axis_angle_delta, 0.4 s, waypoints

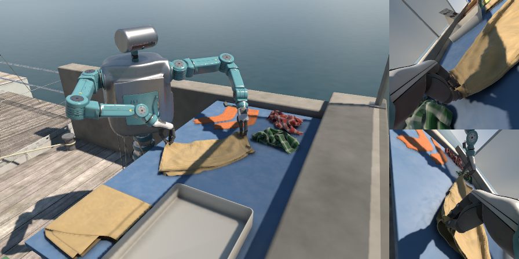R 405 87 51, 9 11 -99, 20 97 12, 0, tips 15 33 125, 21 47 125, 4 48 126. L 465 474 51, 18 -4 -98, -95 24 -19, 3, tips 13 -31 125, 22 -48 125, 4 -49 125. Base. Camera 1627 -167 752, -85 27 -46, 32 95 -3

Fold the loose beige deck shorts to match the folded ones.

right position: -2.1 0.7 -2.2; rotation: 0.57 0.79 0.24 2.2; thumb: 0.5 3.8 -1.8; index: -0.4 -2.3 -1.3; middle: 0.1 -1.3 -0.8
left position: -2.4 0.6 -2.3; rotation: 0.09 0.94 0.32 1.2; gripper: 0.0; thumb: 0.7 -4.1 -1.9; index: -0.4 2.4 -1.3; middle: 0.1 1.2 -0.7
base: 0.0 0.0 0.0
